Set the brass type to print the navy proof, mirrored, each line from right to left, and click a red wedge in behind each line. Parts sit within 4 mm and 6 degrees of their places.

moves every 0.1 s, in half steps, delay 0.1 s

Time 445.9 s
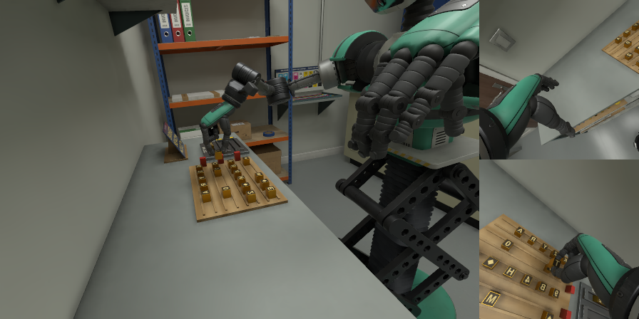C522 R479556411499600500404499474006t515531624i516561626m506545562r490542556l478541551e536529492 L546522311500600500598500520096t515512623i521394624m504394625r488393622l472396602e648500293

R474500613e537492580
R474498613502502501500e540488575
R476500614
R475498611
R475502611
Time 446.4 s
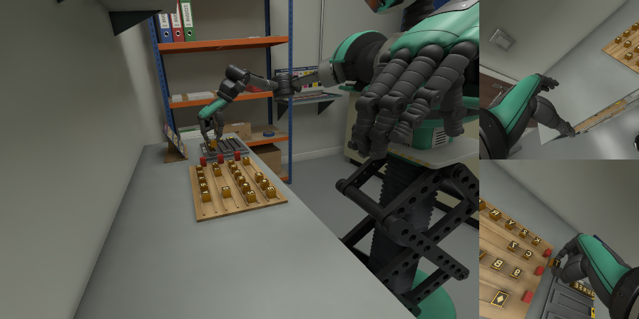C522 R472556440498600501403498474006t515531624i516561626m506545562r490542556l478541551e545527512 L546522311500600500598500520096t515512623i521394624m504394625r488393622l472396602e648500293

R475508602
R478518588499500502500
R487528554
R495534527
R499524506
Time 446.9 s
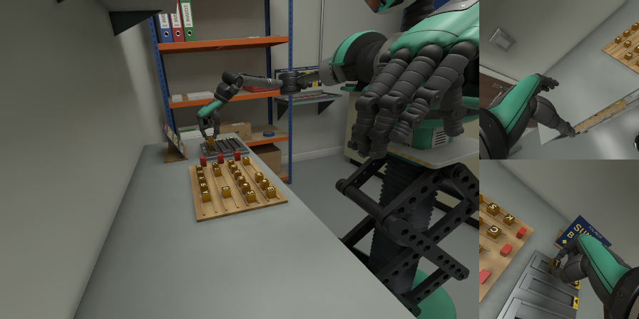C522 R468561461497600500403498474006t515531624i516561626m506545562r490542556l478541551e555525524 L546522312500600500598500520096t515512623i521394624m504394625r488393622l472396602e648500293

hold
hold
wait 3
R501496498
hold
hold
